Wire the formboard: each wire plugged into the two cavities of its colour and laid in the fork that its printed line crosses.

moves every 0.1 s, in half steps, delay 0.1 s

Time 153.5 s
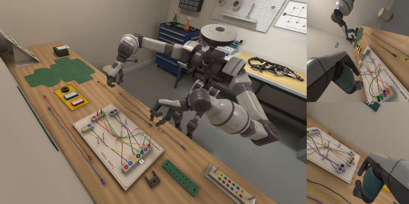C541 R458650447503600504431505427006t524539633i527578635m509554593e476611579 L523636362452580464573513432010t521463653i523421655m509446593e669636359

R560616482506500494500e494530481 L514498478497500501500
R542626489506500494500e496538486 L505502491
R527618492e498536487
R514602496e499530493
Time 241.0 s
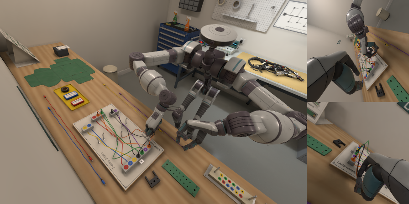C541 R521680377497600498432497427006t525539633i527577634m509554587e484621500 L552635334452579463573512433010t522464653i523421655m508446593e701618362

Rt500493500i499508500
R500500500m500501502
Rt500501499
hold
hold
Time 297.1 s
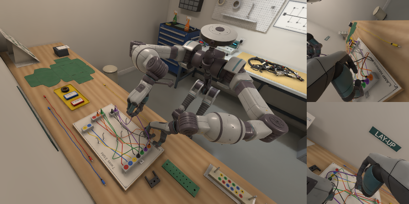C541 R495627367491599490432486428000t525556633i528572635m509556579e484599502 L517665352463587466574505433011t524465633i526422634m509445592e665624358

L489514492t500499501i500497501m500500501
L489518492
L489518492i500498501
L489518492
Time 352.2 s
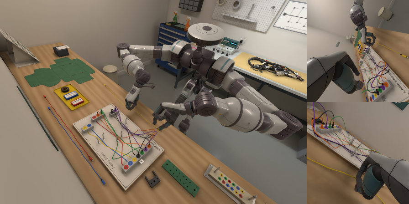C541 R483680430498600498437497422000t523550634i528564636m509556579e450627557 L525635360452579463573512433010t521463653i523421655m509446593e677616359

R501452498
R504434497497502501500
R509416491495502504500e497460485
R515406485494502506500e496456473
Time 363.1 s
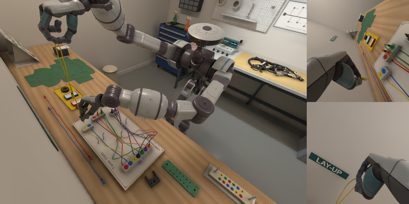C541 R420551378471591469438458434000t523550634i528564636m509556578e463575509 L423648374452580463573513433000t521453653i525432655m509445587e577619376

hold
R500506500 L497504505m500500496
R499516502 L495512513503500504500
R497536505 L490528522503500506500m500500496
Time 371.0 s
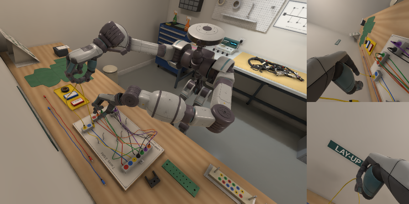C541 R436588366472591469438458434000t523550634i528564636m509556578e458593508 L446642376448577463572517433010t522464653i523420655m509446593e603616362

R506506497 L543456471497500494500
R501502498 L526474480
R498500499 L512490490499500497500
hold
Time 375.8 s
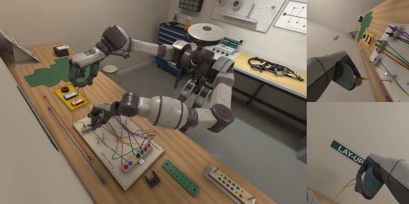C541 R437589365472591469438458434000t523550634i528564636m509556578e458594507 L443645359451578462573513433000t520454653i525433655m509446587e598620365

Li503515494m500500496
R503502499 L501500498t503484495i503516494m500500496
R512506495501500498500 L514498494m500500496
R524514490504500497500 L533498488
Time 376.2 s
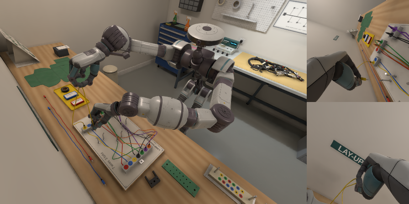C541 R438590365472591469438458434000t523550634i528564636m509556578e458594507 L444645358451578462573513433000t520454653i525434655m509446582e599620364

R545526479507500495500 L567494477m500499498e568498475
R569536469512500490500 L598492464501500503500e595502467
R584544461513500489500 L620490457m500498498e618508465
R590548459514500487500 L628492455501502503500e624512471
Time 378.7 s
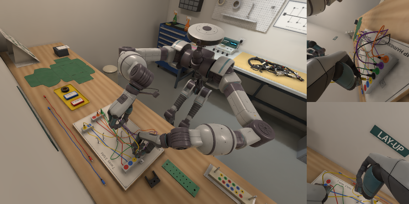C541 R478628348491599490432486428000t523550634i528564636m509556578e468604482 L500665335449577462572515432000t521454653i525434655m509444579e654634356

L503504499
L505510498
L502510496
L495506497
L492504498
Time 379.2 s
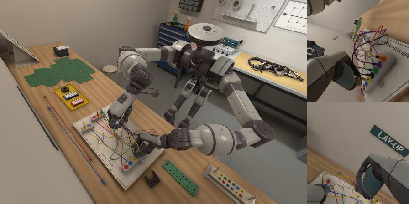C541 R478628348491599490432486428000t523550634i528564636m509556578e468604482 L500667334449577462572515432000t521454653i525434655m509444579e654635356

L492506498
L494506499
L494506499
L498504499
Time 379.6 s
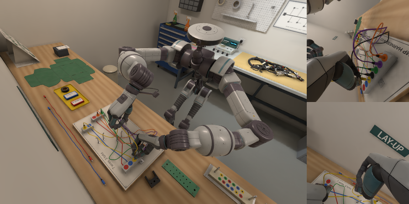C541 R478628348491599490432486428000t523550634i528564636m509556578e468604482 L499668334449577462572515432000t521454653i525434655m509444579e653635356

L503504499
L504504500
L504504500
L504502500
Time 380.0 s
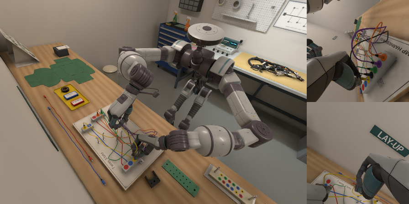C541 R478628348491599490432486428000t523550634i528564636m509556578e468604482 L499669334448577462572515432000t520454653i525433655m509444579e653636356

hold
hold
hold
hold
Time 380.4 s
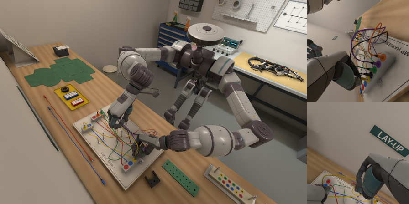C541 R478628348491599490432486428000t523550634i528564636m509556578e468604482 L499669334448577462572515432000t520454653i525433655m509444579e654636356

L499508497501500503500t502483495i502516494
L500512496503500504500
L502516496
L502520496504500502500t504483494i503518493
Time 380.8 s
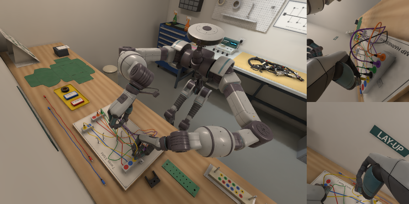C541 R478628349491599490432486428000t523550634i528564636m509556578e468604482 L499669334447576463572517433000t519452653i525432655m509444579e654637356

L502524496504500502500
L501528494504500502500
L500530496504500502500
L501534494504500502500
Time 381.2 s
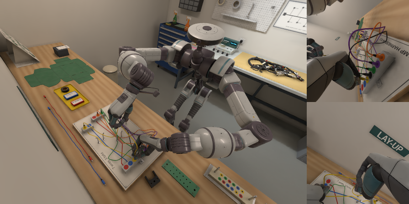C541 R478628349491599489432486428000t523550634i528564636m509556578e468604482 L500670334445575464571521433000t517450652i524431656m509444579e655639357

hold
hold
hold
hold
L499514493e496492498
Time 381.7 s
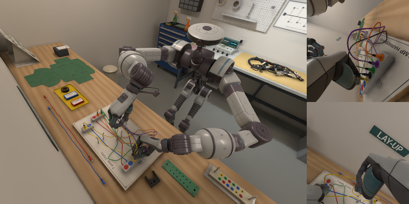C541 R478628349491599489432486428000t523550634i528564636m509556578e468604482 L500670334443574465571522433000t516449652i524430656m509444579e656640357

L499498493
L498488495
L498482499
L503478504
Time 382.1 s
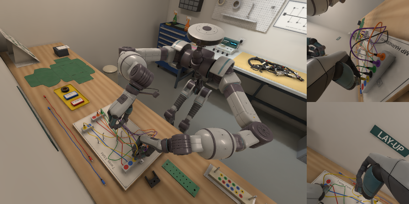C541 R478628348491599490432486428000t523550634i528564636m509556578e468604482 L500668333445576465572521433000t519451652i524432656m509444579e656638357

L508480506
hold
hold
hold
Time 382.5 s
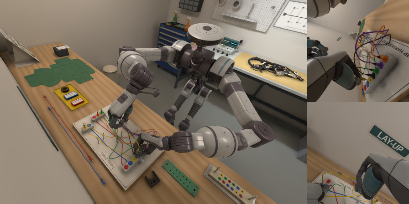C541 R478628348491599490432486428000t523550634i528564636m509556578e468604482 L501665334445575465571521433000t519451652i524432655m509444579e657637357

hold
hold
L502498501
hold
hold
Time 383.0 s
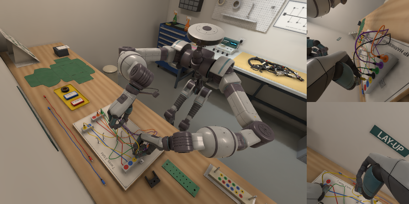C541 R478628348491599490432486428000t523550634i528564636m509556578e468604482 L501665334445575465571521433000t519451652i524432655m509444579e657637357

L504508502
L506512506
L504512505
L497506501
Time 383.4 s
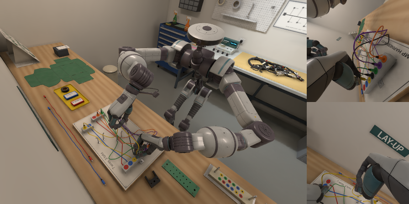C541 R478628348491599490432486428000t523550634i528564636m509556578e468604482 L501667335445576465571521433000t519451652i524432655m509444579e658637357

L492506498
L489504499
L492504498
L494504499
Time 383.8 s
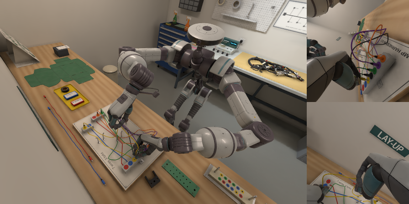C541 R478628348491599490432486428000t523550634i528564636m509556578e468604482 L500668334445576465571521433000t519451652i524432655m509444579e656638357

L498506499
L500506500
L503504499
L503504499
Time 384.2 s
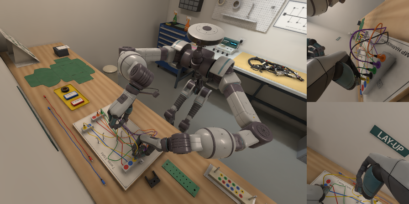C541 R478628348491599490432486428000t523550634i528564636m509556578e468604482 L500669334445575465571521433000t519451652i524432655m509444579e656639357

hold
hold
hold
L501502498
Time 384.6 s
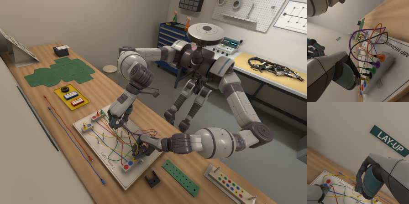C541 R478628348491599490432486428000t523550634i528564636m509556578e468604482 L500669334445575465571521433000t518451652i524432656m509444579e656639357

hold
hold
hold
L501508498502500501500
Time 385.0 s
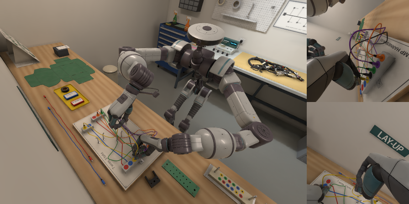C541 R478628348491599490432486428000t523550634i528564636m509556578e468604482 L500669334445575465571521433000t519451652i524432656m509444579e656639357

L501512498504500502500
L502516496504500502500
L500522496504500502500e504508502
L501526494504500502500
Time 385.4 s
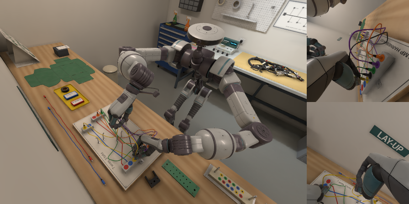C541 R478628349491599489432486428000t523550634i528564636m509556578e468604482 L500670334443575466571524434000t517451652i524431656m509444579e657640357

L501530494504500502500
L501534494504500502500
L499536493
L499536493
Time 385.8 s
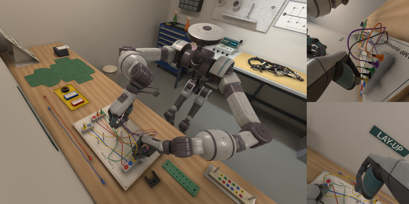C541 R478628349491599489432486428000t523550634i528564636m509556578e468604482 L500670334440573468570528434000t516448651i524429656m509444579e657642358

L499534493502500496500
hold
hold
hold
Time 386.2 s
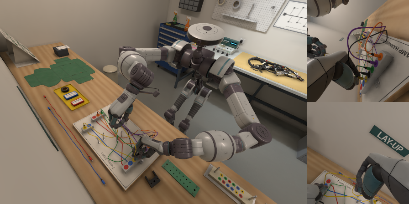C541 R478628349491599489432486428000t523550634i528564636m509556578e468604482 L500671333440574468570528435000t513447650i524428656m509444579e657643358

hold
L502512496
L502498496
L501498494
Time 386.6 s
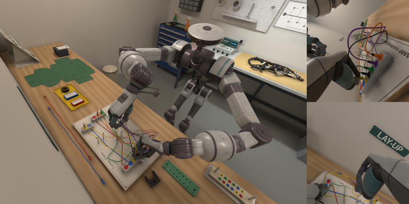C541 R478628349491599490432486428000t523550634i528564636m509556578e468604482 L501670333441574468570528435000t515448651i524429656m509444579e658642358

hold
L501506498
L500512500
L500518500
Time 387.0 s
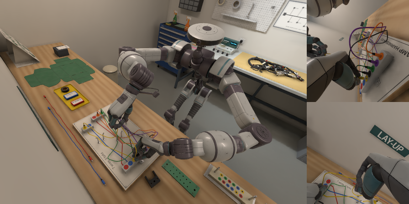C541 R478628349491599490432486428000t523550634i528564636m509556578e468604482 L501670333441574468570528435000t515449652i524429656m509444579e657642358

L500522500
L499526497
L499530497
hold
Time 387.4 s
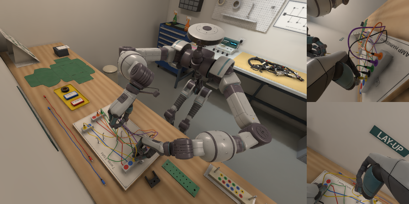C541 R478628349491599489432486428000t523550634i528564636m509556578e468604482 L501671333441574468570528435000t514449651i524429656m509444579e658643358

hold
hold
hold
L496514498e496494498
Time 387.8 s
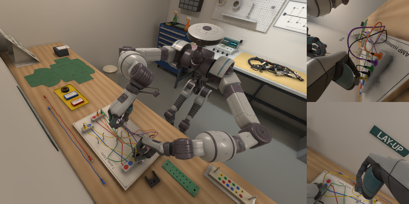C541 R478628349491599489432486428000t523550634i528564636m509556578e468604482 L501671333441574468570528435000t514449651i524429656m509444579e658643358

L494502499e495488497
L492500498
L492502498
L496508500
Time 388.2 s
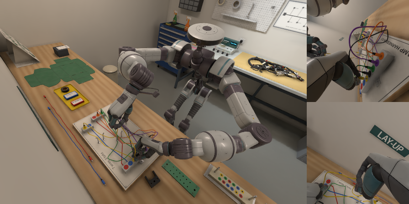C541 R478628348491599490432486428000t523550634i528564636m509556578e468604482 L500671332441575468570527435000t515450652i524430656m509444579e656641357

L498514499
L500520500
L500526500
hold
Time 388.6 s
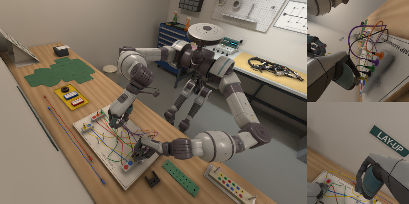C541 R478628349491599489432486428000t523550634i528564636m509556578e468604482 L500671333441574468570528435000t513449651i524430656m509444579e656642358

L498524499
hold
hold
hold
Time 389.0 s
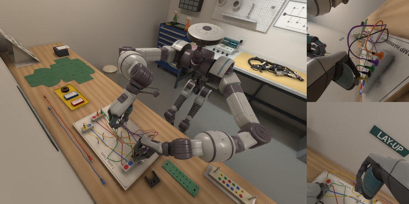C541 R478628349491599489432486428000t523550634i528564636m509556578e468604482 L500671333441574468570528435000t513449651i524430656m509444579e656643358

L500518500t510487497i504521493
L502512501t509494498i502514495m500500502
L502506501t508505501i500501498m500502507
L503502499t508514502i498491499m500503511
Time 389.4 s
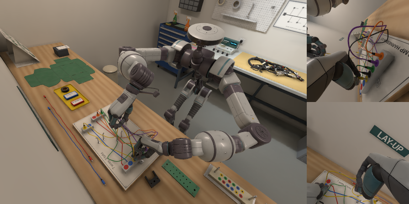C541 R478628349491599490432486428000t523550634i528564636m509556578e468604482 L500671333441574468570528435000t514451651i524430656m509445581e657642358

L500498500t508514502i499490499m500501506
L499490502t505511501i499490499m500500503
L502478508498502492500t501504501i500497500m500500503
L507470513497502480500m500500503e491452491
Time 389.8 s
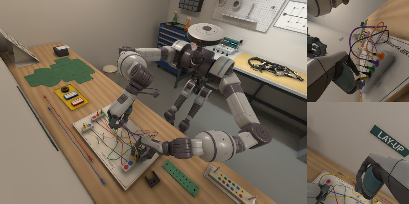C541 R478628348491599490432486428000t523550634i528564636m509556578e468604482 L500669333443576468571526434012t523465653i523420654m509447589e656641357

L510458519497502471500t499498500m500500503e482434488
L512456520497502467500m500499502e470432488
L511462517497502471500m500499502e472444492
L508474511498502478500
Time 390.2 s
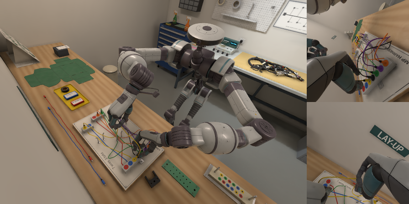C541 R478628348491599490432486428000t523550634i528564636m509556578e468604482 L503661337458585467573510433010t522463653i524420655m509446592e652628355

L504488505
L502496501500500496500
hold
hold
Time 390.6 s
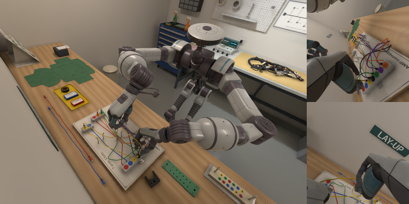C541 R478628348491599490432486428000t523550634i528564636m509556578e468604482 L504660337463586466573506432010t522463653i524420655m509446593e650625355

hold
hold
Lt500505501i499493501
Lt499520503i498477503
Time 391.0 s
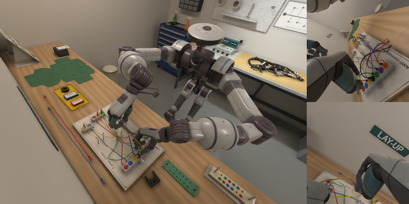C541 R478628348491599490432486428000t523550634i528564636m509556578e468604482 L504660338463586466573506432011t522464654i523419655m509446593e650625355

Lt499538501i498465501
Lt500543498i499464498
Lt501532496i500472495
hold
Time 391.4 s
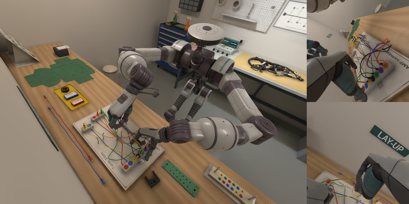C541 R478628348491599490432486428000t523550634i528564636m509556578e468604482 L504660338463586467573506432077t521508653i521377655m509446593e650626355

hold
hold
hold
hold
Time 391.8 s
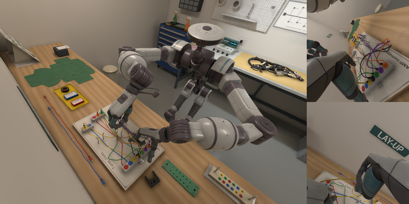C541 R478628348491599490432486428000t523550634i528564636m509556578e468604482 L504660338463586467573506432086t522514652i522370653m509446593e650626355

hold
hold
hold
hold
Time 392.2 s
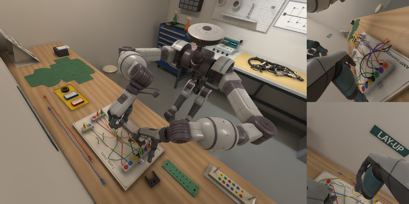C541 R478628348491599490432486428000t523550634i528564636m509556578e468604482 L504660338463586467573506432086t522514652i522370653m509446593e650626355

hold
hold
hold
Lt500497501
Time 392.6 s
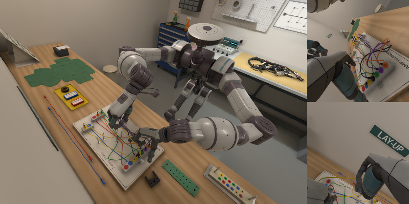C541 R478628348491599490432486428000t523550634i528564636m509556578e468604482 L504660338463586467573506432086t522514652i522370653m509446593e650626355

Lt500490502i500504501
L500498500t500487502i500507502
Lt500486501i500509502
L500496500t500489500i500510501
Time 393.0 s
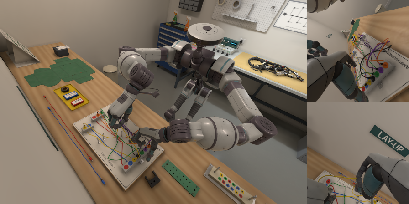C541 R478628348491599490432486428000t523550634i528564636m509556578e468604482 L504659337463586467573506432069t522501654i522377655m509446593e650625355

L504496502t499490499i500511500
L506494506t499491499i499510499
R500494500 L510488512t500492496i500510499
R502484501 L514482516t501490490i500510497
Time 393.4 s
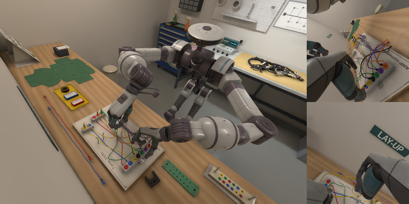C541 R478628348491599490432486428000t523550634i528564636m509556578e468603482 L505658339463586467573506432050t521489652i521391654m509446593e651625355

R502468501 L522474523t502489483i501510491
R502452501 L528470528i502510486
R502438501 L527462535t502494490i503509484
R500432500 L520458540t501493496i503509490e518476500
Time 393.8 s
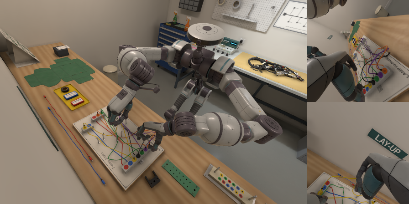C541 R478619348491599490432486428000t523550634i528564636m509556578e470599481 L510652344462586466574506432031t524477635i524406640m509446593e657623355

R498430499 L494460542499500502500t500490498i501509496e498476499
R499430502 L466468538t500491499i501510499e474484498
R492430502 L445478532498502504500i501506500e450490496
R486432504499500502500 L437484525500500504500i501505500e447494497
